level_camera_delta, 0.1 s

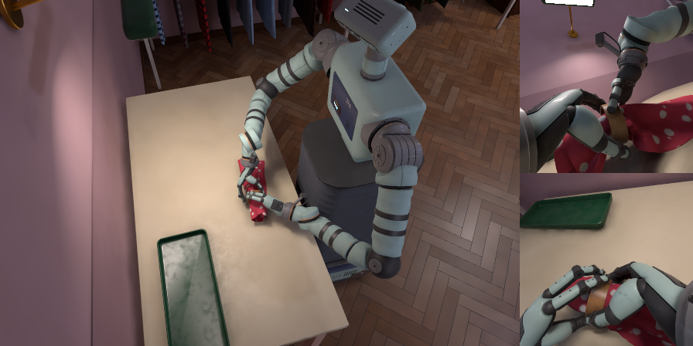R -20 1080 676, 54 58 -61, -80 57 -17, 57, tips 13 4 105, 17 74 106, 3 75 105. L -13 1083 670, -65 58 49, 69 73 4, 71, tips 12 3 104, 18 -80 106, 3 -81 105. Base. Camera 1133, 0 81 59, 100 0 0

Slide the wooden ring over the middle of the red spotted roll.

R500500500500500500485t502527497i500485499m500491499 L501499490498497489499t500500500i500499500m500500500 B500500500
